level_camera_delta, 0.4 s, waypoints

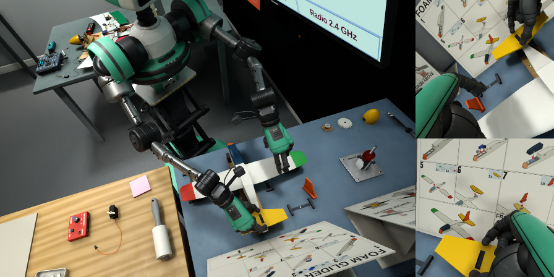R 63 775 241, 58 80 15, 27 -3 -96, 26, tips 15 17 124, 15 73 125, 6 44 70, -10 41 62, -21 40 56. L 133 720 434, 7 100 4, -33 -1 95, 94, tips 15 8 124, 24 -102 126, 6 -101 125, -10 -40 66, -21 -39 59. Base. Camera 861, -11 79 60, 99 14 0

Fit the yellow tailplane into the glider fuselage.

R501501497500500500499t500501500i500499500m500500500r500500500l500500500 L500500500500500500499t500499500i500500500m500500500r500500499l500500500 B500500500
